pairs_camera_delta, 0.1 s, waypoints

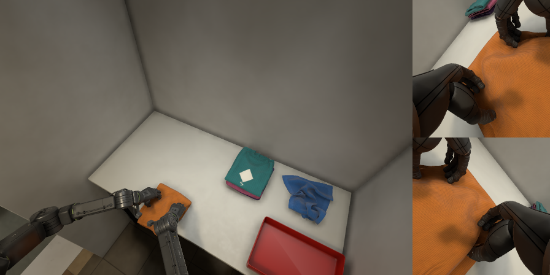R -146 370 1046, 2 60 80, 21 -79 58, 41, tips 12 13 104, 17 66 105, 3 67 105, -11 67 102, -23 69 92. L -259 318 1086, 4 60 80, -72 57 -40, 42, tips 13 -12 105, 18 -66 105, 3 -66 105, -10 -67 102, -23 -69 92. Base. Camera 1069, -1 -62 -78

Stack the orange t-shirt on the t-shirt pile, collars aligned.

R: position x=+1 y=+0 z=+2 rotation rx=-0.4 ry=-0.1 rz=+0.1 thumb thumb_x=+0 thumb_y=+0 thumb_z=+0 index index_x=+0 index_y=+0 index_z=+0 middle middle_x=+0 middle_y=+0 middle_z=+0 ring ring_x=+0 ring_y=+0 ring_z=+0 little little_x=+0 little_y=+0 little_z=+0 | L: position x=+0 y=+1 z=+2 rotation rx=-0.4 ry=-0.2 rz=+0.1 grip=-1 thumb thumb_x=+1 thumb_y=+2 thumb_z=+0 index index_x=+0 index_y=+1 index_z=+0 middle middle_x=+0 middle_y=+1 middle_z=+0 ring ring_x=+0 ring_y=+0 ring_z=+0 little little_x=-1 little_y=+1 little_z=+0 | base forward=-4 left=+0 turn_left=+0.0
